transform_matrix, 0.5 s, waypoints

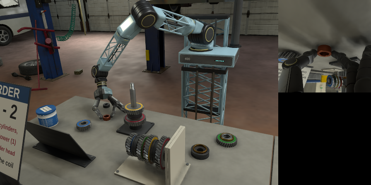R 646 -420 943, 44 36 -82, -64 77 -1, 41, tips 0 -34 176, 30 121 161, 0 30 178, -30 123 158. Base. Camera 1664 372 1628, -81 -44 -40, -45 89 -7
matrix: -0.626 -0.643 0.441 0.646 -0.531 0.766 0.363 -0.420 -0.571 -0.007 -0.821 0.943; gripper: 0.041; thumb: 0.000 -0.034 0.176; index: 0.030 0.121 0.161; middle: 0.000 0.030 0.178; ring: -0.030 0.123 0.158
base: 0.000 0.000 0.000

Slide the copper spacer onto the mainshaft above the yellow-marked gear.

matrix: -0.624 -0.646 0.440 0.647 -0.533 0.763 0.364 -0.414 -0.571 -0.007 -0.821 0.992; gripper: 0.025; thumb: 0.000 -0.024 0.173; index: 0.030 0.106 0.171; middle: 0.000 0.014 0.173; ring: -0.030 0.108 0.170
